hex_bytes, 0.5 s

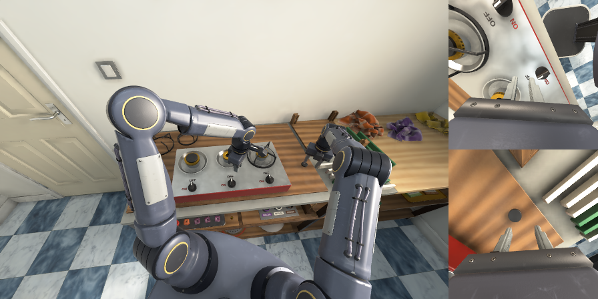R 467 655 478, 0 100 -1, 87 -1 -49, 48. L 61 554 386, 0 100 1, -51 0 -86, 24. Base. Head 19 48. Camera 1546, 0 75 66, 100 0 0

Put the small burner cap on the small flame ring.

8FA72688E80080080090853A8EC7B9801803385C8B800800800800800
